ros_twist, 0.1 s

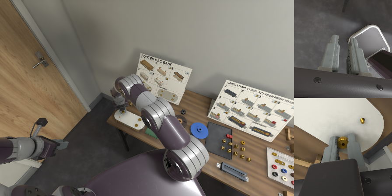R 541 -61 60, 0 -1 -100, 3 100 -1, 19. L 331 245 294, 30 -26 -92, -67 -74 -1, 18. Base. Head -23 53. Camera 10 -28 881, 56 -24 -80, -39 -92 0

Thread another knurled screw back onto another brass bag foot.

right_twist: {linear: {x: 0.000, y: 0.000, z: 0.000}, angular: {x: 0.02, y: -0.01, z: -1.00}}
right_gripper: {position: 0.013}
left_twist: {linear: {x: 0.000, y: 0.000, z: 0.000}, angular: {x: 0.00, y: 0.00, z: 0.00}}
left_gripper: {position: 0.018}
cmd_vel: {linear: {x: 0.000, y: 0.000}, angular: {z: 0.00}}
head: {pan: 0.00, tilt: 0.00}
